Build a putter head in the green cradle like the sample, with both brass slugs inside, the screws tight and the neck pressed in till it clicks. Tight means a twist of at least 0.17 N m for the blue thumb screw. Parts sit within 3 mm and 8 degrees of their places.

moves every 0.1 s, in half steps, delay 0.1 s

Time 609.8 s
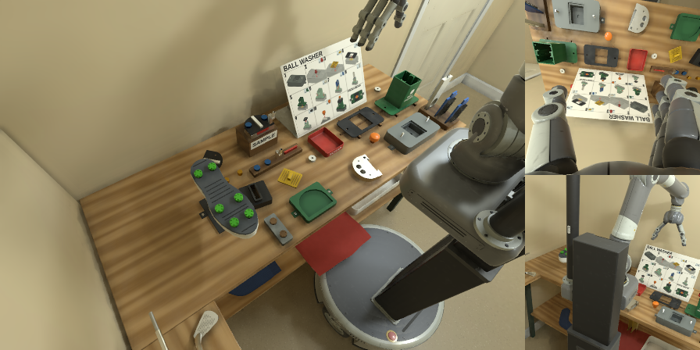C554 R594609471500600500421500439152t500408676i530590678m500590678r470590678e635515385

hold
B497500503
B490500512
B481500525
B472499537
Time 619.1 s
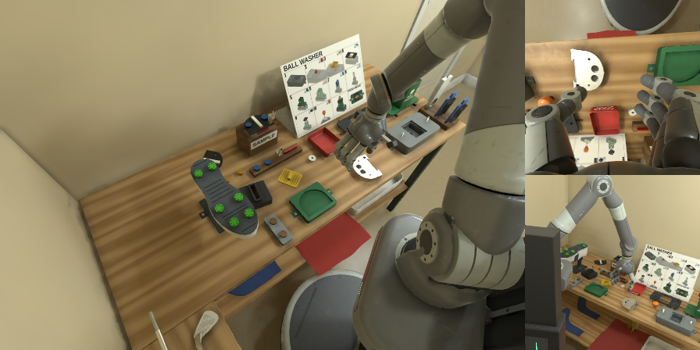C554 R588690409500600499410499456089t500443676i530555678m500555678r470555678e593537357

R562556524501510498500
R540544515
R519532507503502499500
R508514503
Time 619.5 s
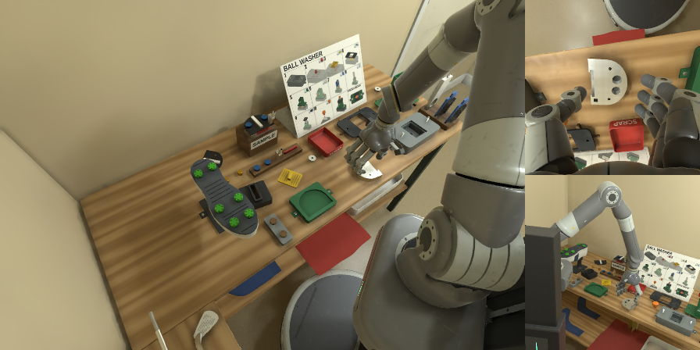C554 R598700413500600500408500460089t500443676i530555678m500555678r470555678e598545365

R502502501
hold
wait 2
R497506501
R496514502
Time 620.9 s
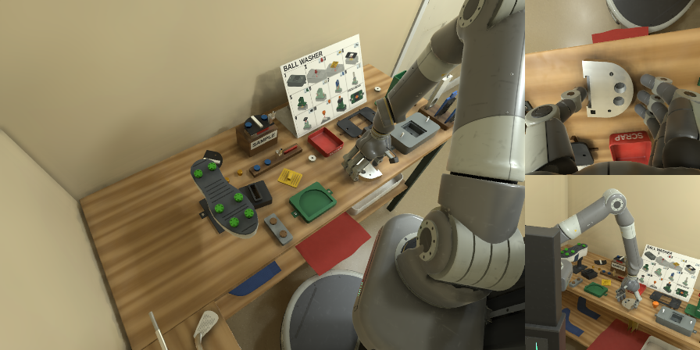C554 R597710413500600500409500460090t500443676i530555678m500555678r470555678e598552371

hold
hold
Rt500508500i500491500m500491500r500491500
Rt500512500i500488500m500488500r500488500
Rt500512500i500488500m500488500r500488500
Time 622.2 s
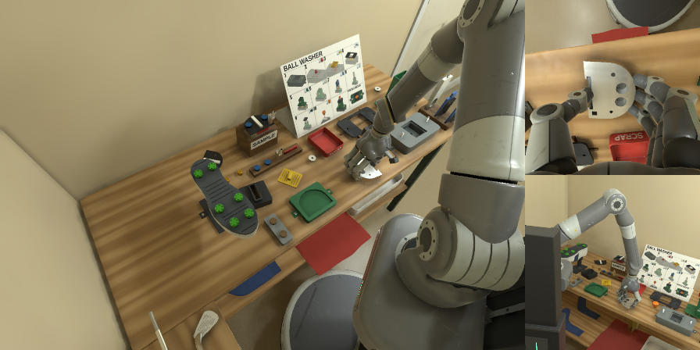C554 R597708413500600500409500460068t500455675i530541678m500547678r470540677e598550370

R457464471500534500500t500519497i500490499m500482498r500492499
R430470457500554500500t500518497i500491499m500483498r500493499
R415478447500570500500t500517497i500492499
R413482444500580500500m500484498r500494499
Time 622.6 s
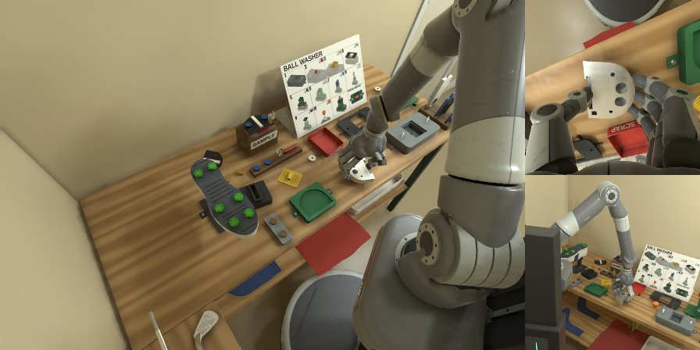C554 R583702405500600500400500498069t500455676i530540678m500546678r470540678e585543364

R415480443498582499500t500517497i500493499
R414480445497582501500t500516497m500485498
R413482444499582502500r500495499
R418482447500574500500
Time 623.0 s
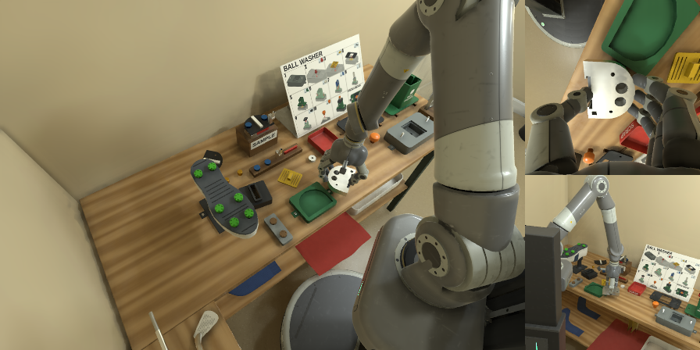C554 R564698392500600500419500559069t500454676i530541678m500546678r470540678e566537356

R426482452498560499500
R443492463497542501500
R466504479500522500500
R487508490
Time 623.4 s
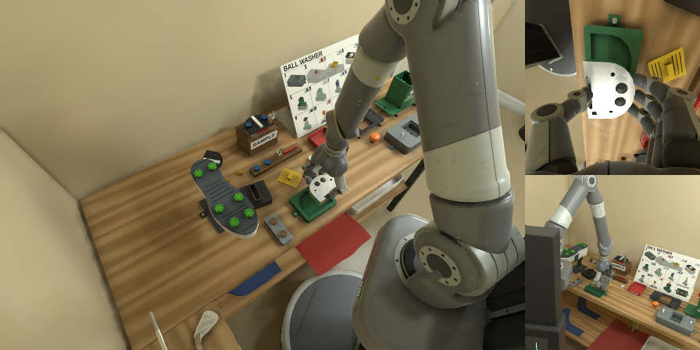C554 R551697384500600500444500583069t500454676i530541678m500546678r470540677e554535349

R496504495499500502500
R498498499499500502500
hold
hold
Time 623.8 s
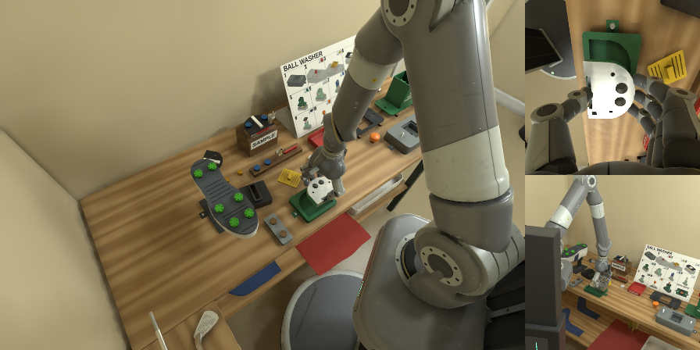C554 R551697383500600500444500583069t500454676i530541678m500546678r470540677e554535349

hold
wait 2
R497502498
R493506493501500498500
R485512486504500498500
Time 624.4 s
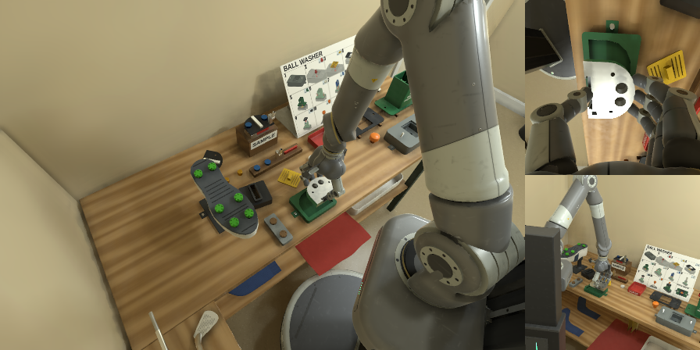C554 R550698383500600500444500583069t500454676i530541678m500546678r470540677e553536349

R480516483507500497500
R480516483507500497500
R482516484506500499500
R488514488
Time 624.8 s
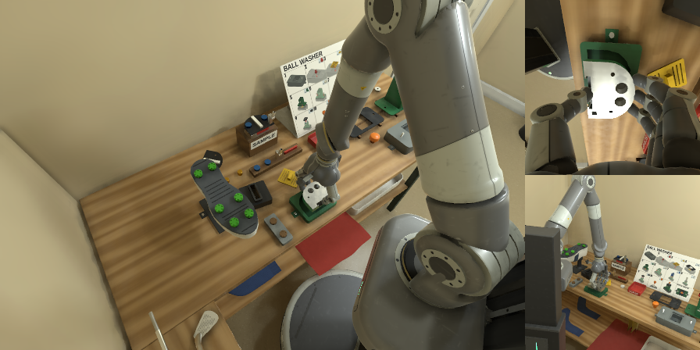C554 R546702380502600504444497583069t500454676i530541678m500546678r470540677e548538349

R496510495503500499500
R498508499
R500508500
R500508500
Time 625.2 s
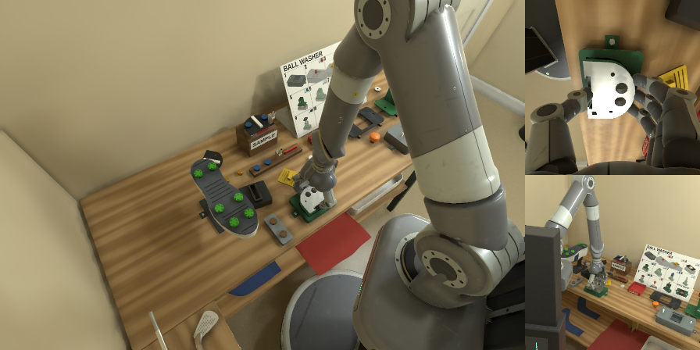C554 R545705379502600506444496583069t500454676i530541678m500546678r470540677e546540350

R500506500
R499502497
R499500494
R500500496496500502500
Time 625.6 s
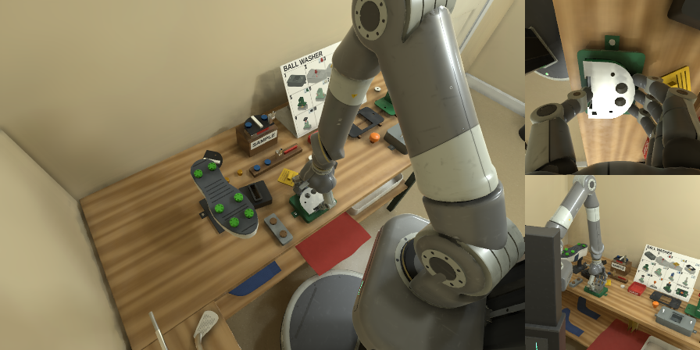C554 R545706378502600506444496583069t500454676i530541678m500546678r470540677e546541351

R501500498492500505500
R502500501492500505500
R502502501492500505500
R501502503
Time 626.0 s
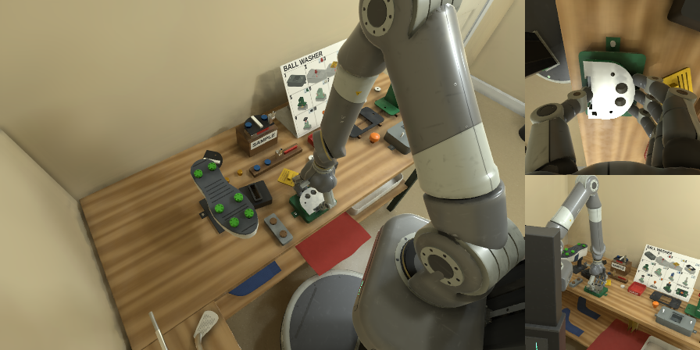C554 R545706378499600502444498583069t500454676i530541678m500546678r470540677e551541355

R501502503
hold
hold
Rt500508499i500496499m500492499r500497500
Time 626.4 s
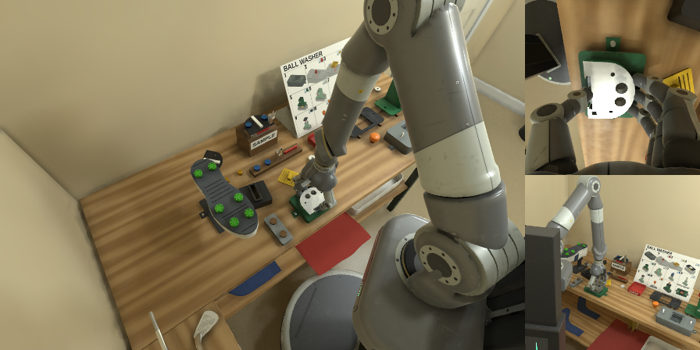C554 R545707379499600500444499583069t500454676i530541678m500546678r470540677e552542355

Rt500501500i500499500m500499500r500499500
Rt500499500i500502500m500502500r500502500
Rt500498500i500503500m500503500r500503500
Rt500497500i500504500m500504500r500504500
Rt500492500i500510500m500508500r500510500
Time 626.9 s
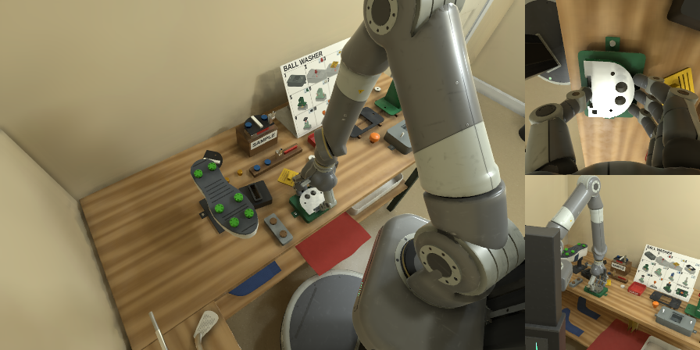C554 R545707379499600500444499583075t500452676i530543678m500549678r470543678e552542355

Rt500492500r500510500
Rt500495500m500502500
Rm500498500
hold
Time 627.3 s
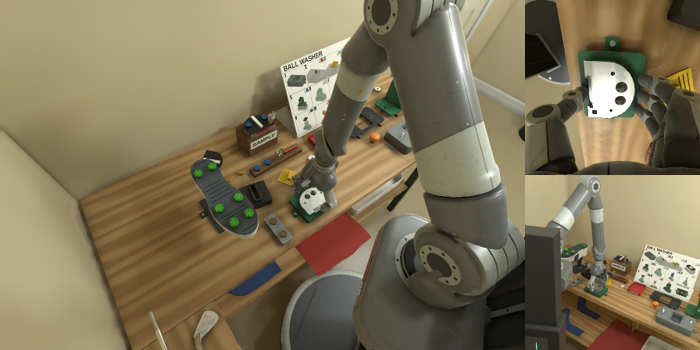C554 R545707379499600500444499583085t500445676i530552678m500554678r470552678e552542355

R500494500
R500482500
R500466500
R499452497499500497500
R501452498
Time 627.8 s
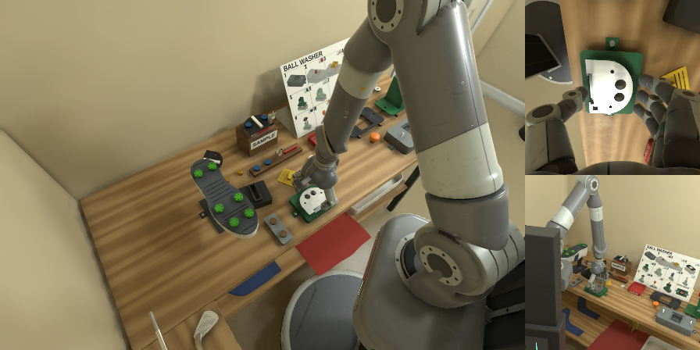C554 R545701379499600500444499583084t500445676i530552678m500553678r470552678e551536349

R500464500
R502480501
hold
hold
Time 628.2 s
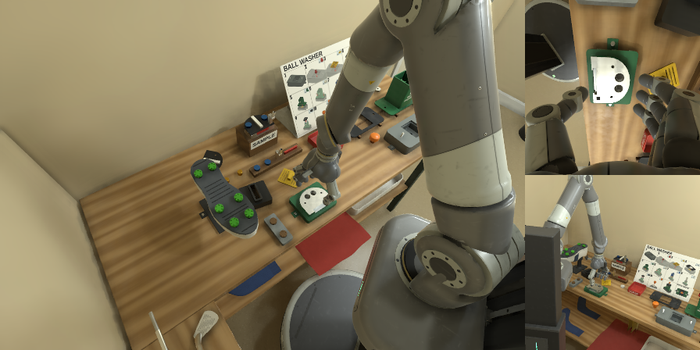C554 R545694379499600500444499583084t500445676i530552678m500553678r470552678e552533344

hold
hold
hold
Rt500498501i500504501m500502500r500504501
Rt500488503i500517501m500511502r500519501
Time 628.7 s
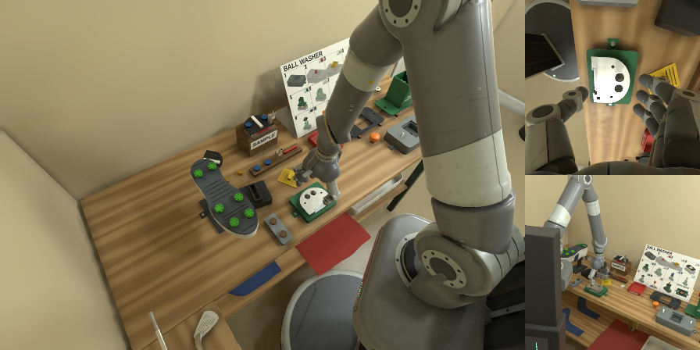C554 R545695379500600500444500583085t500445676i530553678m500553678r470553678e551533344

Rt500478503i500543496m500524502r500544496
Rt500469500i500555487m500528500r500554488
Rt500473498i500547482m500526498r500546483
Ri500525487r500525487
